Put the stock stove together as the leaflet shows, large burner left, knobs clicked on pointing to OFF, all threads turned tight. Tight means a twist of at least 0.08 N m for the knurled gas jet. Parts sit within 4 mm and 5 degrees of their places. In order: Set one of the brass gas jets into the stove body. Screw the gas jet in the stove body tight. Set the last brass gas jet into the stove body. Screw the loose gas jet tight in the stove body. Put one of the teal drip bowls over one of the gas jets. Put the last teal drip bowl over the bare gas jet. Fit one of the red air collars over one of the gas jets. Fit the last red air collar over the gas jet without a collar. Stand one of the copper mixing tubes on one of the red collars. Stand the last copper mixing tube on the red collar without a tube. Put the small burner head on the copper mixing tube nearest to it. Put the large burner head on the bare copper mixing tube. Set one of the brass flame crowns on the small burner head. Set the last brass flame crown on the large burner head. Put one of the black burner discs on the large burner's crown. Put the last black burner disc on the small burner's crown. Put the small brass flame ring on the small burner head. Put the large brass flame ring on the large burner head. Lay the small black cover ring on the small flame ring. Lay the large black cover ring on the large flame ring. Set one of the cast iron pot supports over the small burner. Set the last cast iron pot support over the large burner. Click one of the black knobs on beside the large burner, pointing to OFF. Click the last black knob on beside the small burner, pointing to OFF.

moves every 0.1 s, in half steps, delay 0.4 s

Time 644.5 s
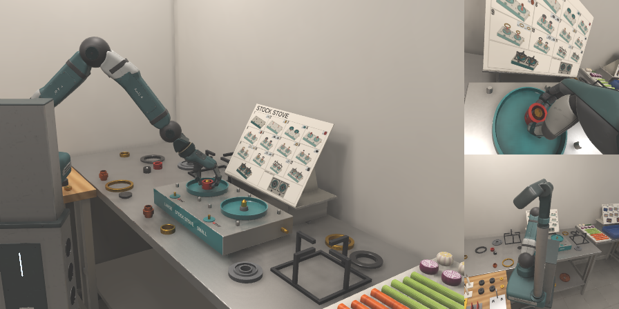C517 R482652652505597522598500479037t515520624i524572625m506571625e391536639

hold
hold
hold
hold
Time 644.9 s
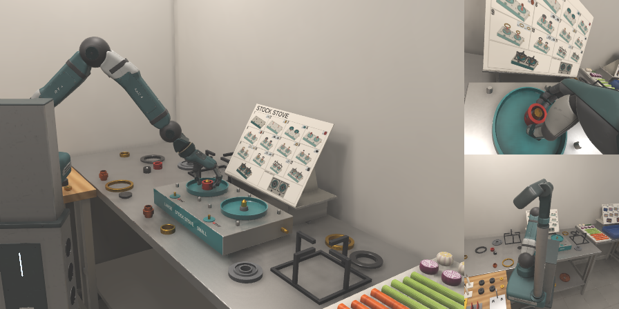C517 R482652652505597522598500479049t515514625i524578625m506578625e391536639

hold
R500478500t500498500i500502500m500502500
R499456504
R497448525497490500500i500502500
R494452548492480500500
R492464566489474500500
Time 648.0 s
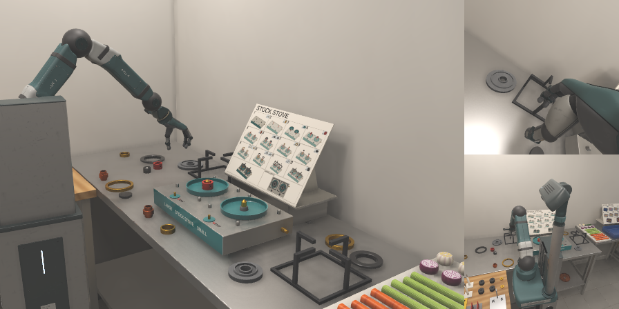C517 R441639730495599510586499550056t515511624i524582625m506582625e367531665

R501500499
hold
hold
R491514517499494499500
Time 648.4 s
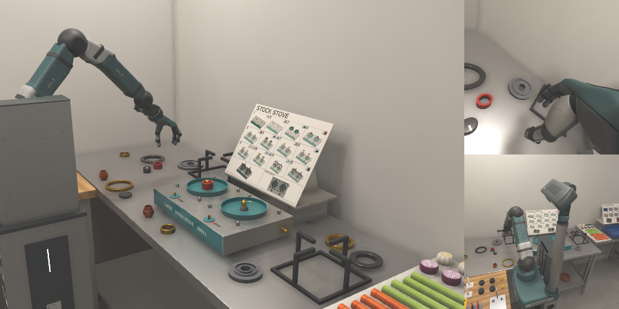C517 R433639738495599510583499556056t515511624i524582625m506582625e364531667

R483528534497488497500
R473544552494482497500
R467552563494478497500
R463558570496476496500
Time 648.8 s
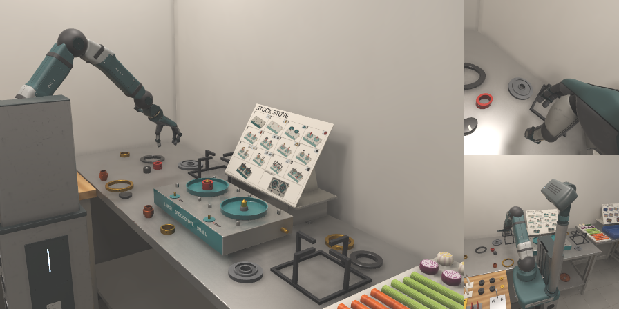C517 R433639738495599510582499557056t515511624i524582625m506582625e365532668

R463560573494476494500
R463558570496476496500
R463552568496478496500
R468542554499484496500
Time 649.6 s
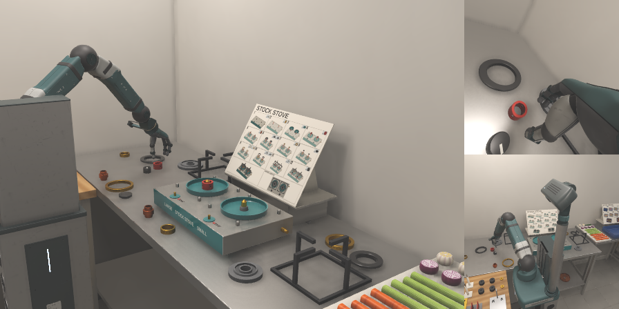C517 R420661764499600500561501579056t515511624i524582625m506582625e368549688

hold
hold
hold
R500518500
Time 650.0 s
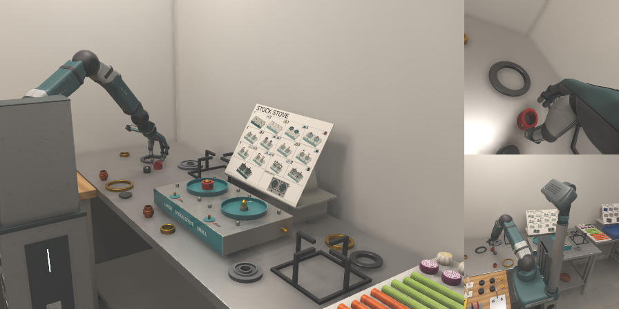C517 R418664767500600500558500582056t515511624i524582625m506582625e367551690

R500534500t500505500i500495500m500495500
R500536500
R500530500t500505500i500495500m500495500
R500520500t500504500i500495500m500495500
R500510500t500504500i500495500m500495500
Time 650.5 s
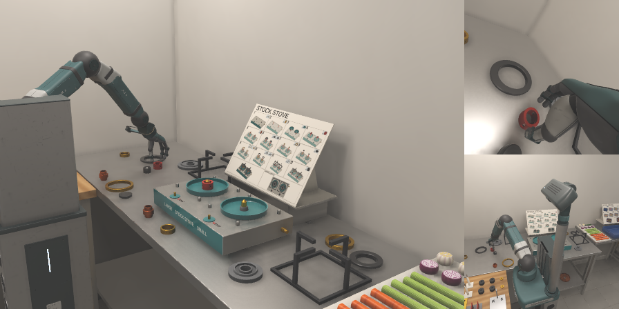C517 R418668767500600499558500582055t515512624i524582625m506582625e368553691

Rt500504500i500495500m500495500
Rt500504500i500495500m500495500
Rt500504500i500495500m500495500
Rt500499500i500499500m500495500
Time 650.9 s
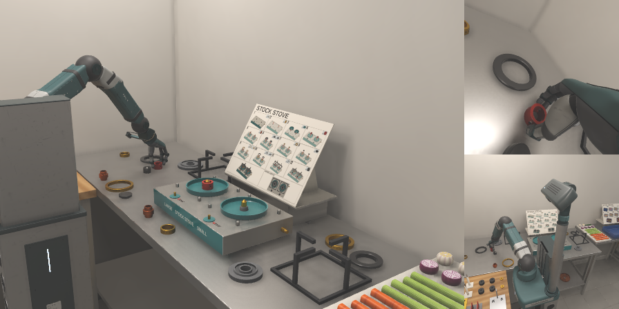C517 R418672767500600500558500582042t515517625i524575625m506575625e369556692

Rt500505499i500498499m500499499
Rt501511498i499496499m500497498
Rt501516497i499494499m500496498
Rt501514497
Ri499492498m500493498
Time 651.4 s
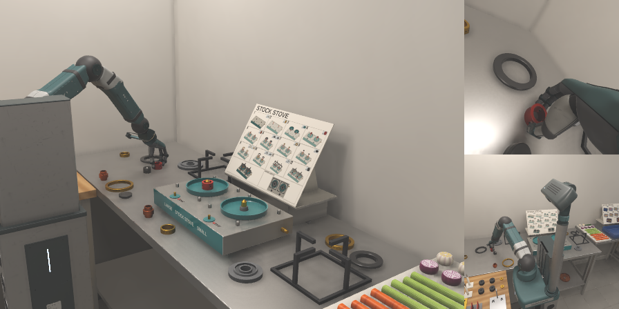C517 R418672767500600500558500582037t515518625i524571626m506570626e369556692

hold
hold
hold
hold
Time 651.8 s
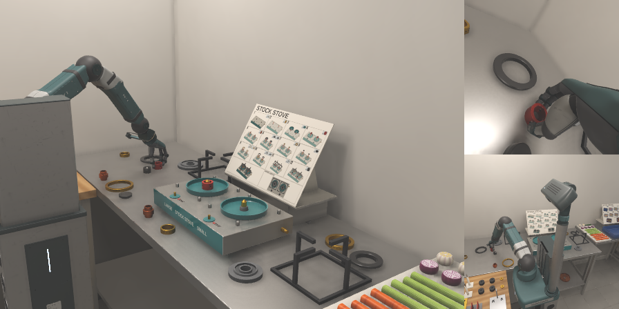C517 R418672767500600500558500582035t515521624i524571626m506571625e369556692

R499500501
hold
hold
hold
R500478500
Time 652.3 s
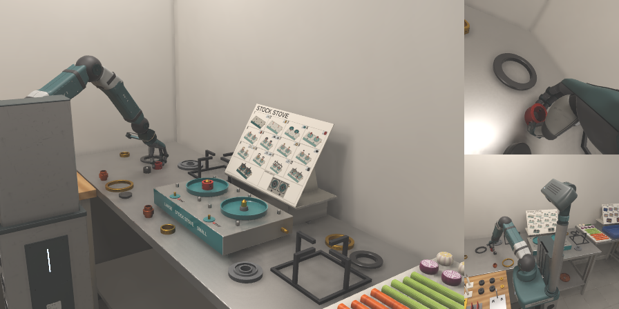C517 R418672767500600500558500582035t515520624i524570625m506570625e369556692

R500454500
R499434499
R497422494
R493410487
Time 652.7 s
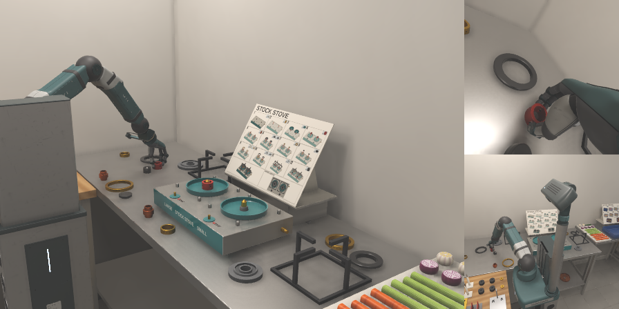C517 R418671767500600500558500582035t515520624i524570625m506570625e369555692

R487404479500502500500
R480408466
R476420456
R478442460
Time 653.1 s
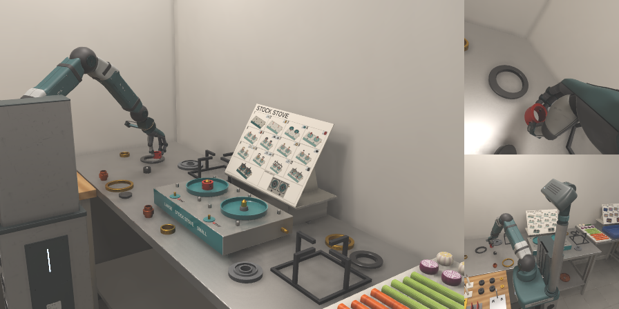C517 R417654766500600500558500582035t515520624i524570625m506570625e365544686

R482462470
R490482484
hold
hold
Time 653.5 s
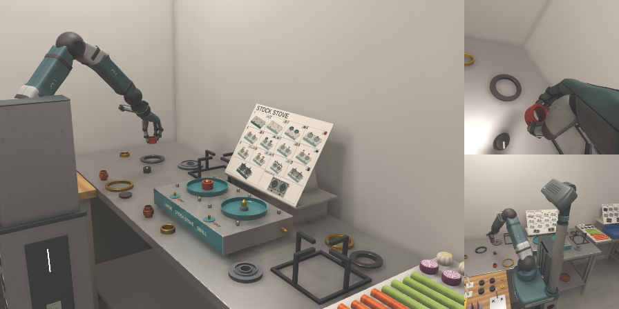C517 R413637758500600500559499581035t515520624i524570625m506570625e357532675

hold
R501500499
B497500501
B491500501
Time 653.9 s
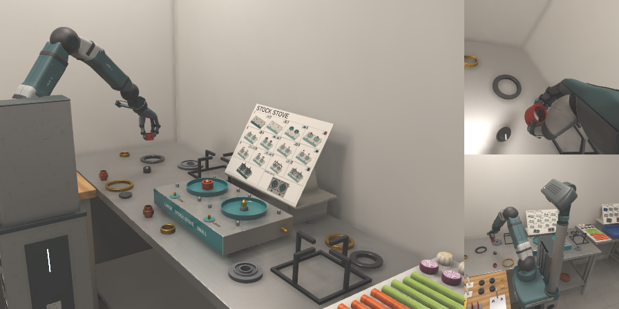C517 R412635756500600500559500581035t515520624i524570625m506570625e356530673

B485500500
B478500500
B472500500
B467500500
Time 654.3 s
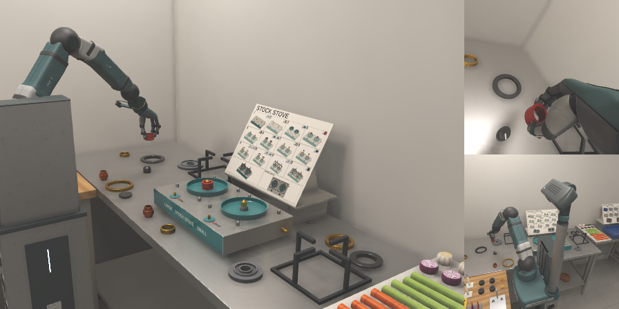C517 R412635755500600500558500581035t515520624i524570625m506570625e357530672

B461500500
B455500500
B451500500
B447500500
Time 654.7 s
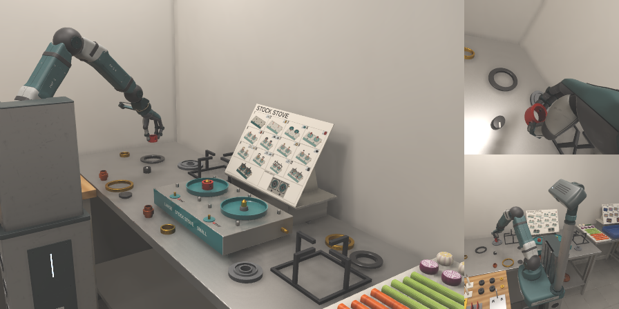C517 R419635745500600500558500581035t515520624i524570625m506570625e363530662

B442500501
B438500501
B435500501
B432500500
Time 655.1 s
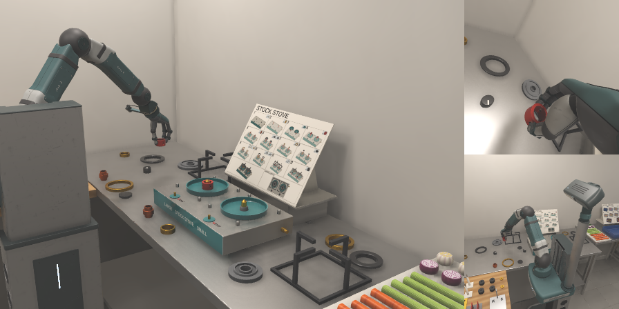C517 R431635728500600500558500581035t515520624i524570625m506570625e375530645

B430500500
B429500500
B428500501
B427500501
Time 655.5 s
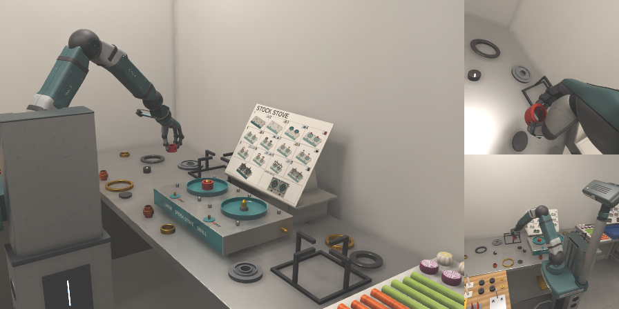C517 R447635704500600500558500581035t515520624i524570625m506570625e391530621

B427500501
B428500500
B429500500
B431500500
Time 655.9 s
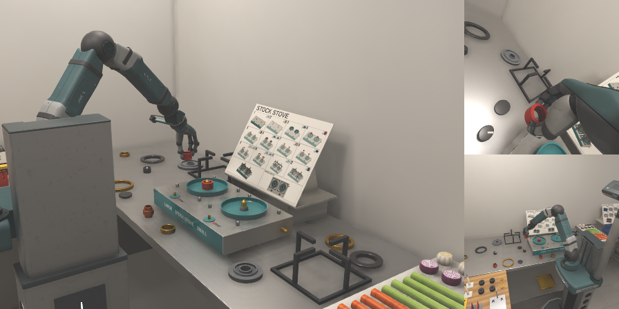C517 R464635679500600500558500581035t515520624i524570625m506570625e409530595

B433500501
B436500501
B439500500
B443500500
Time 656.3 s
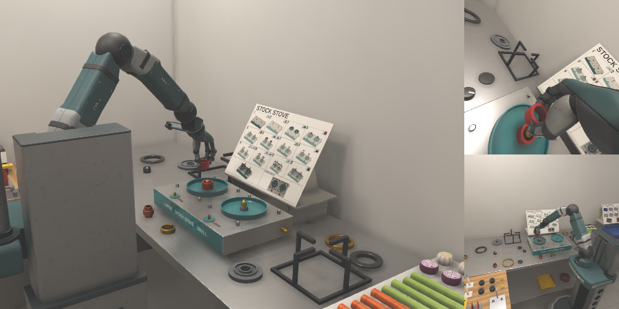C517 R482635653500600500558500581035t515520624i524570625m506570625e427530570

B447500500
B452500500
B457500500
B462500501
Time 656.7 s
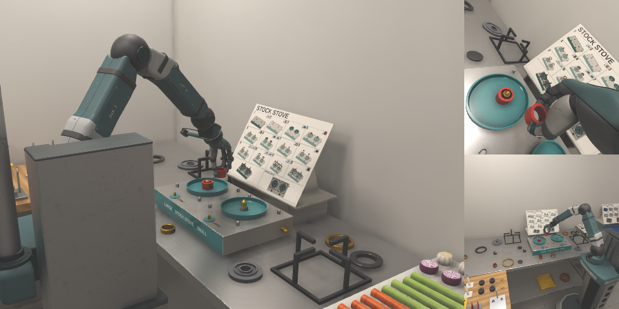C517 R497635631500600500558500581035t515520624i524570625m506570625e442530548

B467500501
B474500500
B480500500
B486500500
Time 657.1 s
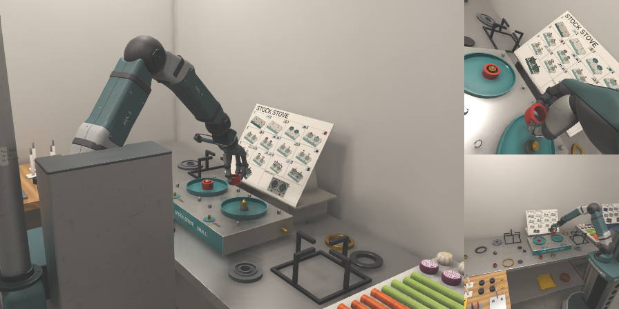C517 R508635615500600500558500582035t515520624i524570625m506570625e453530532

B492500500
hold
hold
hold
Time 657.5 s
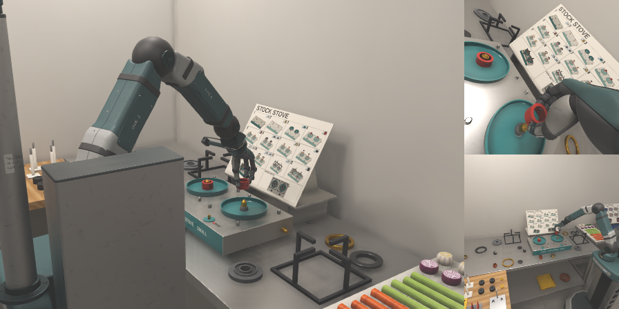C517 R514635607500600500558500582035t515520624i524570625m506570625e458530524

hold
R501512493500502500500
R503526489501504501500
R503532492i500494499
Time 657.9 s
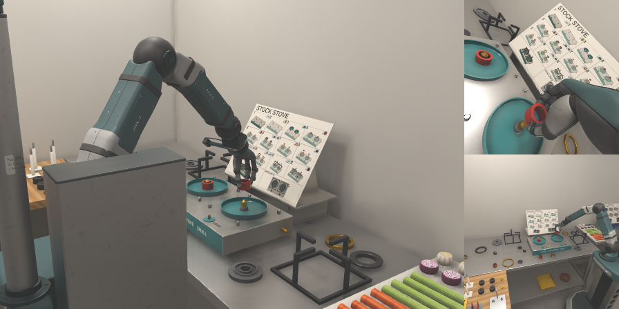C517 R514635607500600500558500582035t515520624i524570625m506570625e459530523

R501530496
R499520499
hold
hold
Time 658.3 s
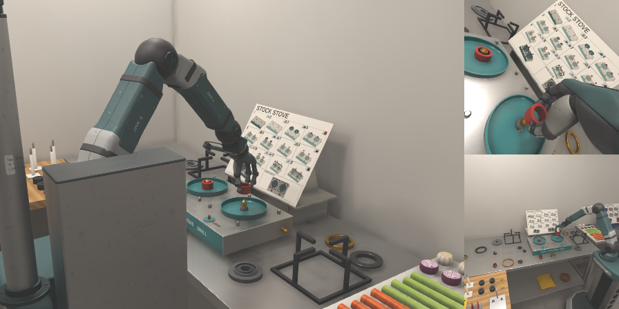C517 R514640605500600500559500580035t515520624i524570625m506570625e460531524

hold
R503510500
R503522500501502501500
R500526500
R499526499
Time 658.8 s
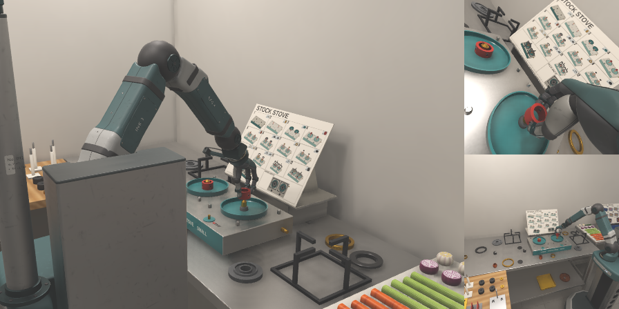C517 R514642605500600500559500580035t515521624i525570625m506570625e461532525

R500522500
R500516500
R500514500
R500512500
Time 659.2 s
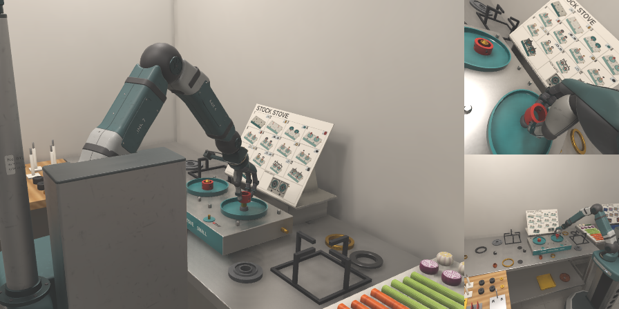C517 R514647605499600501560500580035t515521624i525570625m506570625e462534528

hold
hold
hold
R500502500
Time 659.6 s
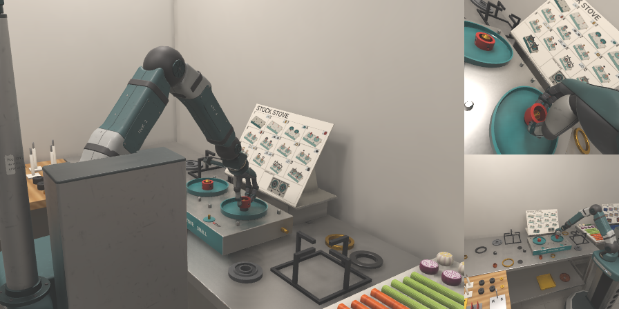C517 R514651605499600501560500580035t515521624i525570625m506570625e464536529

R500506500
R500508500
R499506499
R499504499
Rt501510498i499495499m500495499
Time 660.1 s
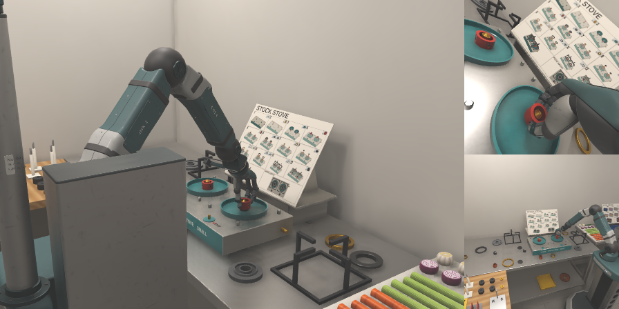C517 R514651605499600501560500580035t515521624i525570625m506570625e464536529

Rt500503500i500498500m500498500
Rt500499500i500501500m500501500
Rt500497500i500503500m500503500
Rt500495500i500505500m500505500
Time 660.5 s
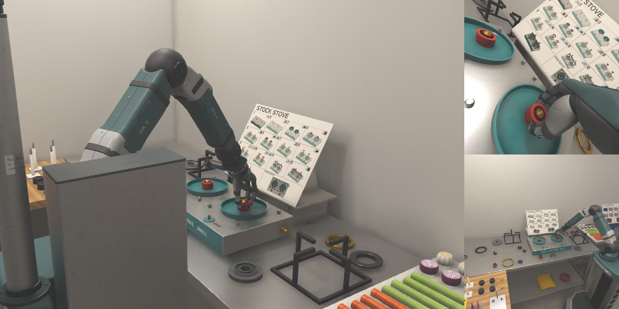C517 R514653605499600501560500580035t515521624i525570625m506570625e464537530

Rt500492500i500509500m500510500
Rt500495500i499507500m500507500
Rt500498500
hold
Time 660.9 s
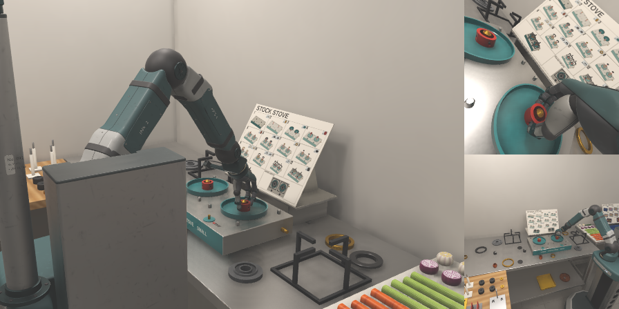C517 R514653605499600501560500580039t515518624i525573625m506572625e464537530

hold
hold
hold
R500476500m500501500
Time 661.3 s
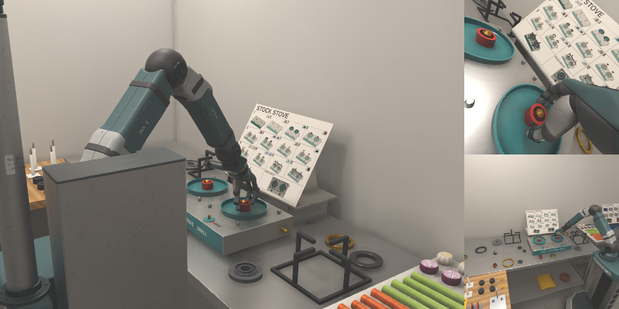C517 R514652605499600501560500580052t515513624i524580625m506580625e464537530

R494454503
R466448511500494500500
R433456521500486500500
R411472529499482499500
R396486535500478500500
R392494539500478500500
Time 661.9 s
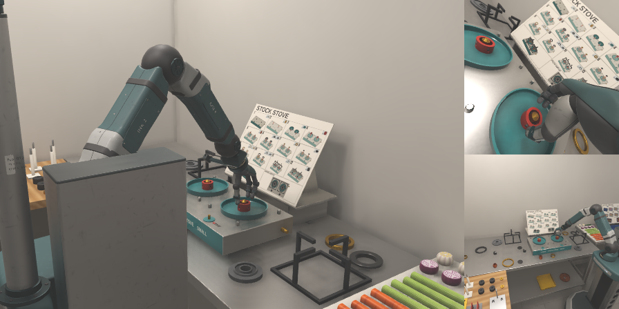C517 R511645606499600501559500581053t515513624i524580625m506581625e461533527

R391498537500478500500
R391498537500476500500
R388498537499476501500
R388500537499478501500
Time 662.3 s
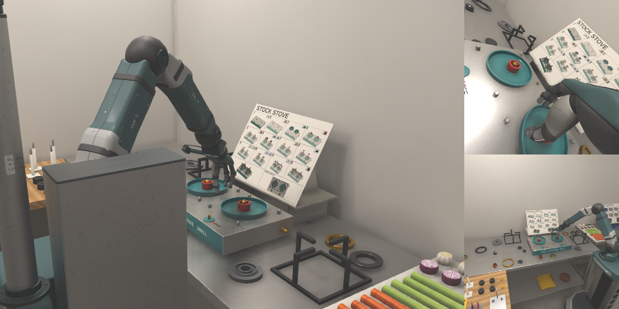C517 R491641613500600501545499589053t515513624i524580625m506581625e452529527

R388500537500478500500
R387502536500476500500
R388504535500478500500
R392518536500478500500
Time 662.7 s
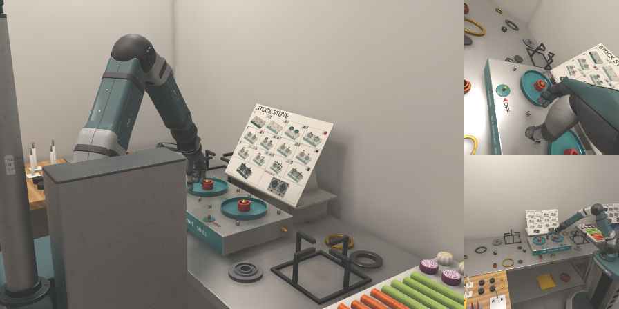C517 R468640620500600500529500596053t515513624i524580625m506581625e444529529

R398536533500480500500
R415558528501484501500
R438576519501490501500
R466572511500494500500
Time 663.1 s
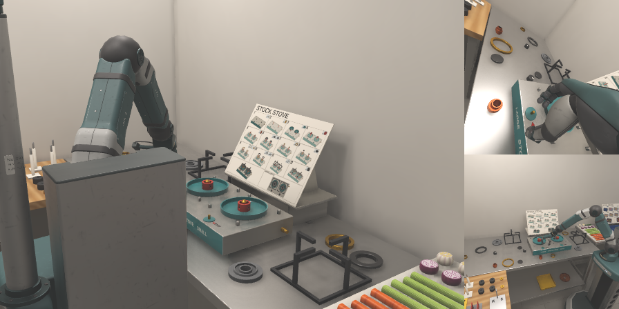C517 R445642628501600500512500599053t515513624i524580625m506581625e436531534

R486556503
R496530499
hold
hold
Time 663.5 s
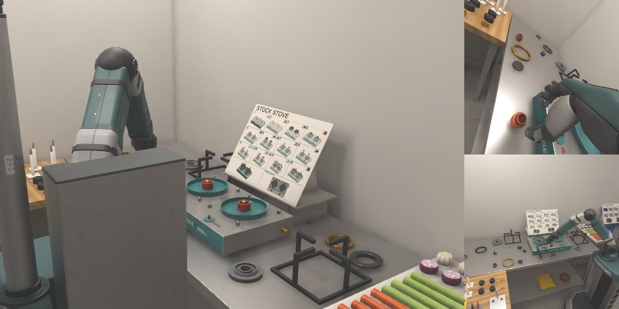C517 R431656632501600499503501600053t515513624i524580625m506581625e432539544

hold
R500514500
R500530500
R500536500
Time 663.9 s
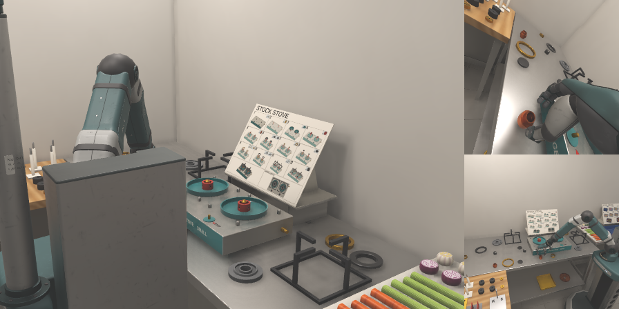C517 R431660632500600500503500600053t515513624i524580625m506581625e432541545

R500536500t500505500i500495500m500495500
R500532500
R500526500t500505500i500495500m500495500
R500516500t500504500i500495500m500495500
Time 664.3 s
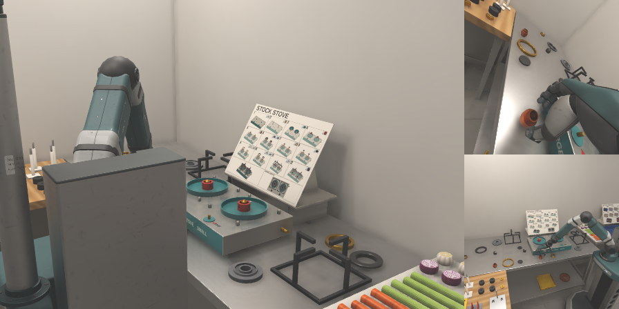C517 R431665632500600500503500600053t515513624i524580625m506581625e432544548

R500508500t500504500i500495500m500495500
Rt500504500i500495500m500495500
Rt500504500i500495500m500495500
Rt500504500i500495500m500495500
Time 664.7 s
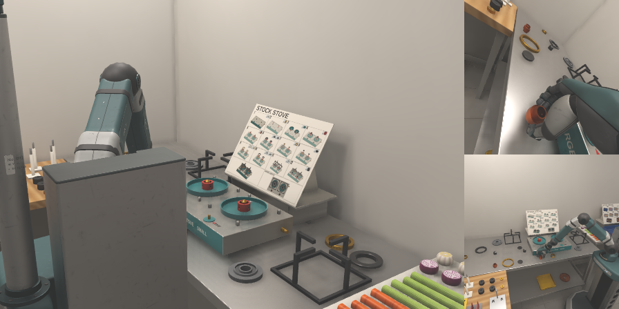C517 R431671632500600500503500600042t515518624i524574625m506575625e432548551

Rt500499500i500500499m500495500
Rt500503499i500498499m500499499
Rt501509498i499496499m500498498
Rt501513497i499494499m500497498
Rt501510499i499496500
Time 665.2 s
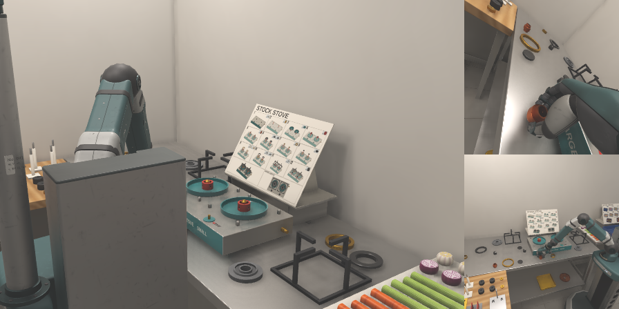C517 R431671632500600500503500600033t515521625i524569626m506569626e432548551

hold
Ri500495499
R500496500
R500476500501502501500
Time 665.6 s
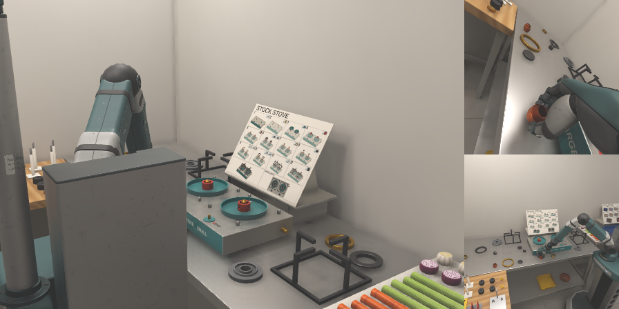C517 R431671632500600500503500600031t515522624i524569625m506569625e432548551

R500452500
R506430500t501510498m500496499
R513416504500502500500t501509498i499495499
R532410513500506500500t501511498i499494499
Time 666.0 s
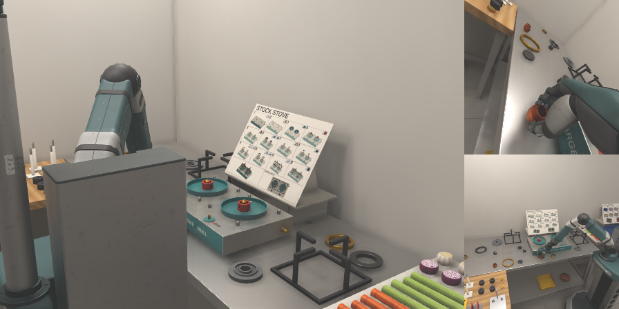C517 R431671632500600500503500600032t515522625i524569625m506569625e432547550

R555414522499510499500t501512497m500495498
R576428529497512500500i499493498
R589446533500516500500t501514497i499491498m500493498
R596460537500516500500
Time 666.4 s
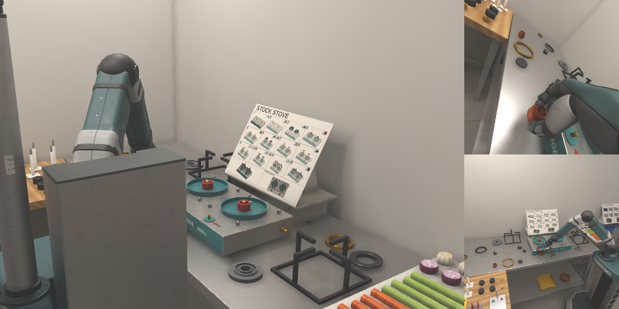C517 R433655633500600501505499600031t515523624i524569625m506569625e433538542

R600470539500516500500
R603476539500516500500
R604480538501516499500
R603490536501514499500
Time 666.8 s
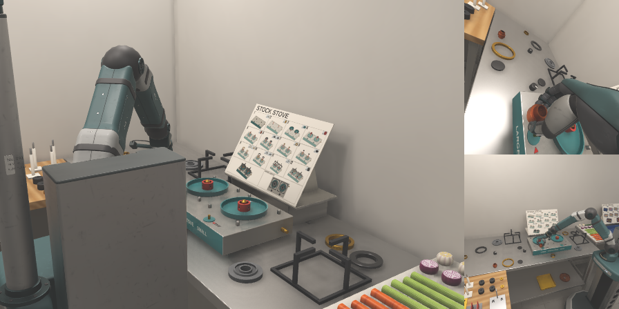C517 R449641640500600500515500599031t515523624i524569625m507568625e439537540

R593502535500514500500
R561520522
R527534507501504499500
R508524500
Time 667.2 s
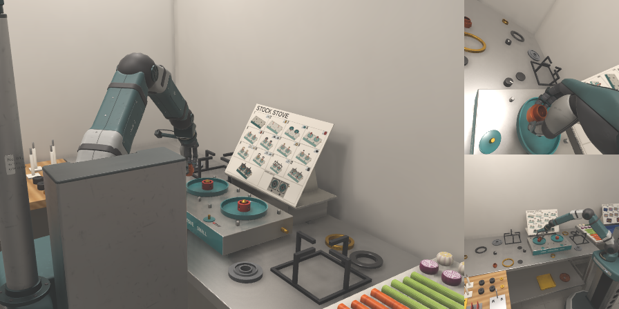C517 R471636648500600500527500596031t515523624i524568625m507568625e448544545

hold
hold
hold
R500504500501504501500
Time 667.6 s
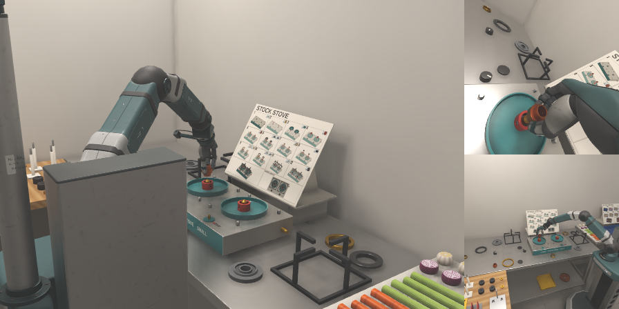C517 R482641652499600500532501595031t515523624i524568625m507568625e452550549

R500508500503506503500
R500510500
R499510499
R499512499
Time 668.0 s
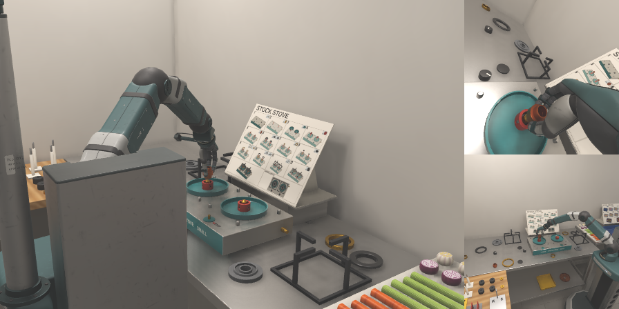C517 R482641653499600500533500595031t515523624i524568625m507568625e452550549

R499512501m499495499
R499512501
R500510500
hold
